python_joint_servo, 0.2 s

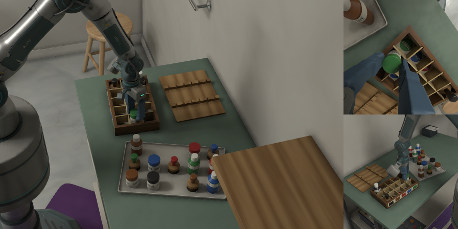R joints 9 43 114 0 24 -18, 518 -77 77, 0 0 -100, -15 99 0, 41. Torso joints 277. Base. Camera -156 -1238 1432, 42 56 -72, 82 -57 4
arm.servo_j([0.157, 0.746, 1.983, 0.003, 0.413, -0.312])
arm.gripper.move(0.041)
torso.move(0.277)
base.move(0.000, 0.000, 0.000)

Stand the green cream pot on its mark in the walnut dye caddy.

arm.servo_j([0.156, 0.776, 1.979, 0.002, 0.384, -0.311])
arm.gripper.move(0.037)
